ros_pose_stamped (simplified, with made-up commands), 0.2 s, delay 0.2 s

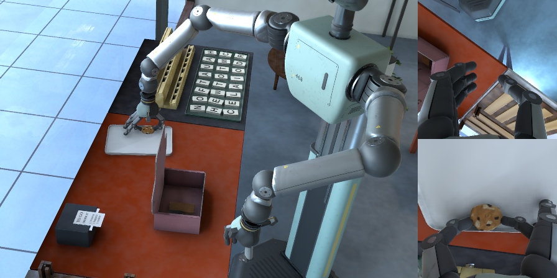R 439 -577 7, 1 -1 -100, 93 -36 2, 47, tips 0 -35 131, 23 93 137, 0 30 131, -23 92 137. L 560 256 164, -4 -25 -97, 18 95 -26, 39, tips 0 29 145, 23 -28 146, 0 -28 146, -23 -28 147. Base. Camera 1260 1029 1344, -46 -65 -60, -84 53 8
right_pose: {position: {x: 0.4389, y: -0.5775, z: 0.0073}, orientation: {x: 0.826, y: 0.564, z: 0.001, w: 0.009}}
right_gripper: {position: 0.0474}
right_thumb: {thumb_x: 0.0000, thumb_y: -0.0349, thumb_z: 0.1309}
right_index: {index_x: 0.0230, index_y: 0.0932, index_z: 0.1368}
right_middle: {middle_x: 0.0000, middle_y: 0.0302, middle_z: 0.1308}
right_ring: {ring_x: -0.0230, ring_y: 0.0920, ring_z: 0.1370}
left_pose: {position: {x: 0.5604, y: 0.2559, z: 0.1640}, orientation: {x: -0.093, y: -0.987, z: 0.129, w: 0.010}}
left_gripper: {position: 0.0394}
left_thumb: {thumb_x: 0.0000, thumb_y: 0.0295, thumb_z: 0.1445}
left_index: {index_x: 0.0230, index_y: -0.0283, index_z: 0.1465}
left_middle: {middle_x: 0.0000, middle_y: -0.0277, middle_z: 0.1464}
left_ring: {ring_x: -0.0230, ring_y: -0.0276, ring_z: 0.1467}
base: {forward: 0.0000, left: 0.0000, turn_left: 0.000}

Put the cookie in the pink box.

right_pose: {position: {x: 0.4367, y: -0.5775, z: 0.0080}, orientation: {x: 0.826, y: 0.564, z: -0.004, w: 0.002}}
right_gripper: {position: 0.0316}
right_thumb: {thumb_x: 0.0000, thumb_y: -0.0306, thumb_z: 0.1301}
right_index: {index_x: 0.0230, index_y: 0.0904, index_z: 0.1386}
right_middle: {middle_x: 0.0000, middle_y: 0.0238, middle_z: 0.1294}
right_ring: {ring_x: -0.0230, ring_y: 0.0875, ring_z: 0.1396}
left_pose: {position: {x: 0.5606, y: 0.2556, z: 0.1640}, orientation: {x: -0.093, y: -0.987, z: 0.129, w: 0.010}}
left_gripper: {position: 0.0397}
left_thumb: {thumb_x: 0.0000, thumb_y: 0.0300, thumb_z: 0.1446}
left_index: {index_x: 0.0230, index_y: -0.0290, index_z: 0.1462}
left_middle: {middle_x: 0.0000, middle_y: -0.0278, middle_z: 0.1464}
left_ring: {ring_x: -0.0230, ring_y: -0.0275, ring_z: 0.1469}
base: {forward: 0.0001, left: 0.0001, turn_left: 0.000}
